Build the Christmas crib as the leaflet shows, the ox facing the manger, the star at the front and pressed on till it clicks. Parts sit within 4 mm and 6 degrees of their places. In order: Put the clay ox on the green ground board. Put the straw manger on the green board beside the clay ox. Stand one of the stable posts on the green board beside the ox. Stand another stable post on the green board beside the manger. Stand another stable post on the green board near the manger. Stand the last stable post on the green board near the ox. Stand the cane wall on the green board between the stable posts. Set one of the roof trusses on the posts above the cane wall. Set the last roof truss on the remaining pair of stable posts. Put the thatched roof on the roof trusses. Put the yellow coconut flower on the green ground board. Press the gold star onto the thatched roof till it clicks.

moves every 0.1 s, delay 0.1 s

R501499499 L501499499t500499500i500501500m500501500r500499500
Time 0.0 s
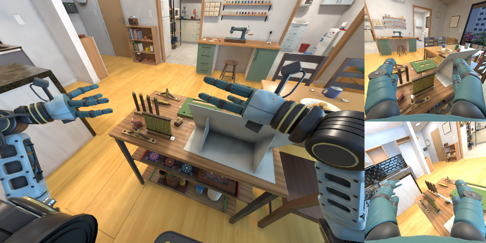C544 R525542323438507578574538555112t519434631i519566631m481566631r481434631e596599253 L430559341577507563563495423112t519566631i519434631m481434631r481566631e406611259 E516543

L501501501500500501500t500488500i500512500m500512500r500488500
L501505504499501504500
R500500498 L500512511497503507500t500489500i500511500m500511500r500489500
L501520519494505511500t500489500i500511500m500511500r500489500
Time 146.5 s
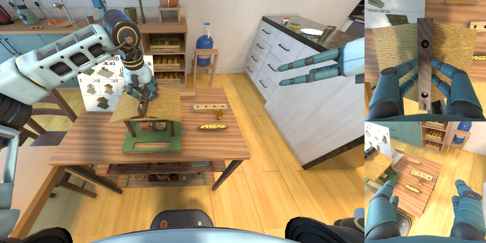C551 R579543331465564568589500545112t519434631i519566631m481566631r481434631e619573260 L464577348499598520600500503020t519517631i519481631m481481631r481517630e406542291 E498550

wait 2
L500500499t500487495i500521491m500520491r500482493
Lt500496499i500506498m500506498r500495498
Lt500501500i500499500m500499500r500501500
Lt500503500i500497500m500497500r500503500
Lt500506500i500495500m500495500r500505500
Lt500510500i500492500m500491500r500509500
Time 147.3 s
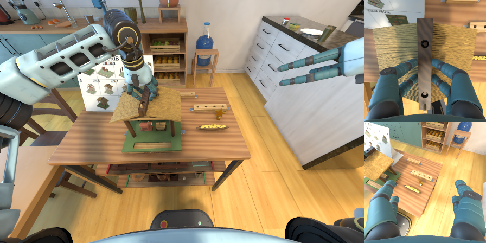C551 R579543331466564568589500545112t519434631i519566631m481566631r481434631e619573260 L464577348499598520600500503024t519519631i519479631m481479631r481519631e406542292 E498550

Lt500508500i500494500m500494500
Lt500504500m500497500r500505500
Li500499500
hold
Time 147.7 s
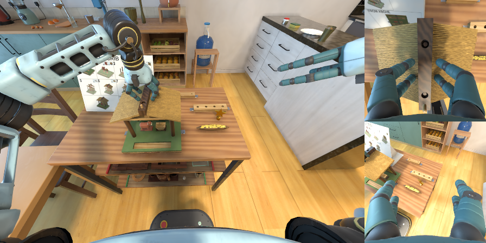C551 R579543331466564568589500545112t519434631i519566631m481566631r481434631e619573260 L464577348499598520600500503039t519528631i519472631m481472631r481528631e406542291 E498550

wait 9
L498499498
hold
hold
hold
R496504500500498499500t500507500i500493500m500493500r500507500 L499496499
R493511502499495498500t500512500i500488500m500488500r500512500 L499492499
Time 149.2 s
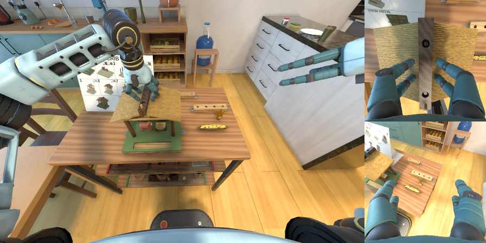C551 R579543331465564568589500545112t519434631i519566631m481566631r481434631e619573260 L464577348499598520600500503039t519528631i519472631m481472631r481528631e405542291 E498550

R487522505498490497500t500511500 L495486497501501500500
R483531508497486495500t500511500i500489500m500489500r500511500 L489482493503502499500
R478539510496483494500t500511500i500489500m500489500r500511500 L477481487506505499500
R475544511496481493500t500511500i500489500m500489500r500511500 L465483480509508498500
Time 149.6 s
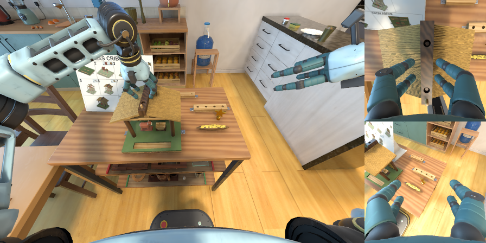C551 R575552333460568562583498556088t519449631i519552631m481553631r481448631e617577261 L461572347500598522600500501039t519528631i519472631m481472631r481528631e402540289 E498550

R473546511495480492500t500511500i500489500m500489500r500511500 L453487475512510498500
R473547511495480492500t500511500i500489500m500489500r500511500 L446491471514512497500
R473547512495480492500t500511500i500489500m500489500r500511500 L443492469515513497500
R473548512496480493500t500506500i500489500m500489500r500511500 L442493468515513497500
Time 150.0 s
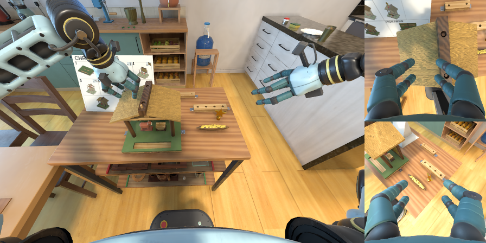C551 R567566337454574549568495573065t519461631i519541632m481541632r481459632e616580262 L448568340505594534599498490039t519528631i519472631m481472631r481528631e388542277 E498550

R474547512496480493500t500505500i500496500m500496500r500504500 L442493468514513497500
R475547512496480493500t500503500i500495500m500495500r500505500 L443493468514513498500
R475547512495479492500t500506499i500493499m500493499r500507499 L446494470514513498500
R474548512495479492500t500502499i500497499m500497499r500503499 L451494473513511498500
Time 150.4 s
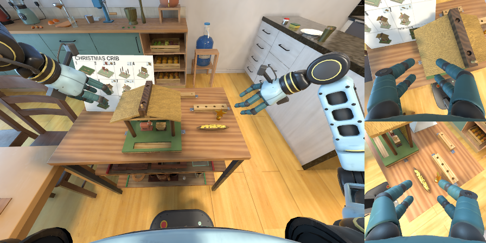C551 R556586342451582530544494589048t519469631i519532632m481532632r481468632e610585269 L426565328517584551596498472039t519528631i519472631m481472631r481528631e372549241 E498550

R474547513496480492500 L462495479510509498500
R474547513496480493500t500499500i500501500m500501500r500499500 L474497485507506499500
R476546513496481493500 L486498492
R478544511496483494500
